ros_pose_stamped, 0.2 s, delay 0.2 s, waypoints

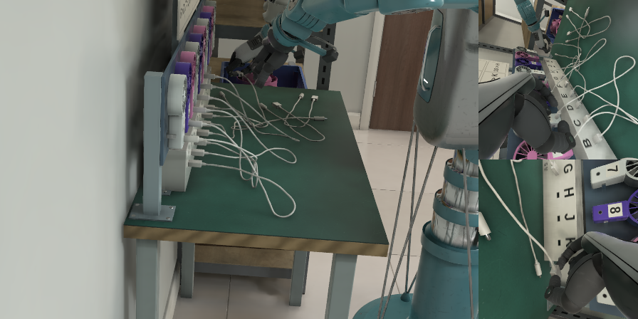R 618 -323 68, 38 -40 -83, 73 69 0, 4, tips 18 33 107, 20 60 108, 7 44 64. L 498 191 201, 48 12 -87, -22 97 1, 18, tips 17 -24 106, 17 -70 108, 7 -44 75. Base. Camera 309 1539 605, 14 -91 -39, -98 -18 6
right_pose: {position: {x: 0.6185, y: -0.3233, z: 0.0681}, orientation: {x: 0.380, y: 0.879, z: -0.113, w: 0.266}}
right_gripper: {position: 0.0041}
right_thumb: {thumb_x: 0.0177, thumb_y: 0.0326, thumb_z: 0.1065}
right_index: {index_x: 0.0198, index_y: 0.0598, index_z: 0.1082}
right_middle: {middle_x: 0.0068, middle_y: 0.0436, middle_z: 0.0636}
left_pose: {position: {x: 0.4980, y: 0.1911, z: 0.2008}, orientation: {x: -0.108, y: 0.960, z: 0.033, w: 0.255}}
left_gripper: {position: 0.0177}
left_thumb: {thumb_x: 0.0174, thumb_y: -0.0242, thumb_z: 0.1065}
left_index: {index_x: 0.0173, index_y: -0.0700, index_z: 0.1077}
left_middle: {middle_x: 0.0065, middle_y: -0.0437, middle_z: 0.0747}
base: {forward: 0.0000, left: 0.0000, turn_left: 0.000}

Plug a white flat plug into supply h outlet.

right_pose: {position: {x: 0.6245, y: -0.2672, z: 0.0860}, orientation: {x: 0.240, y: 0.928, z: -0.072, w: 0.276}}
right_gripper: {position: 0.0000}
right_thumb: {thumb_x: 0.0188, thumb_y: 0.0424, thumb_z: 0.1017}
right_index: {index_x: 0.0206, index_y: 0.0498, index_z: 0.1028}
right_middle: {middle_x: 0.0068, middle_y: 0.0444, middle_z: 0.0633}
left_pose: {position: {x: 0.4983, y: 0.1918, z: 0.2002}, orientation: {x: -0.108, y: 0.960, z: 0.033, w: 0.255}}
left_gripper: {position: 0.0175}
left_thumb: {thumb_x: 0.0173, thumb_y: -0.0240, thumb_z: 0.1065}
left_index: {index_x: 0.0173, index_y: -0.0699, index_z: 0.1076}
left_middle: {middle_x: 0.0065, middle_y: -0.0438, middle_z: 0.0748}
base: {forward: 0.0001, left: -0.0006, turn_left: 0.000}
